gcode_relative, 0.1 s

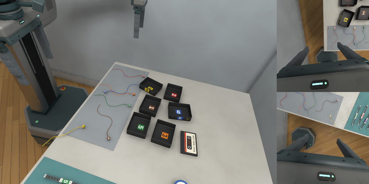R 394 -465 1058, 3 6 -100, 2 -100 -6, 128. L 645 9 1027, 0 0 -100, 0 -100 0, 128. Camera 779 -852 1397, -9 72 -69, 98 19 7

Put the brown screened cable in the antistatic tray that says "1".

T1 G91 G1 X-1.1 Y-4.3 Z-7.8 A0.8 B-0.1 C0.9 S128.0
